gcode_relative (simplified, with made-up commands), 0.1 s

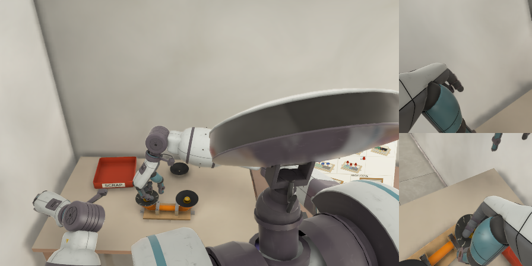R 679 98 108, 3 -34 -94, -10 93 -34, 13, tips 21 34 153, 24 79 155, 9 55 93. L 620 455 193, 46 20 -86, -50 -74 -44, 72, tips 21 5 153, 22 -121 154, 8 -54 93. Base. Camera -144 243 980, 77 -30 -57, -34 -94 4

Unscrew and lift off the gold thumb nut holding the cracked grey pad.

T1 G91 G1 X8.5 Y3.2 Z-0.6 A0.0 B0.0 C0.0 S13.7
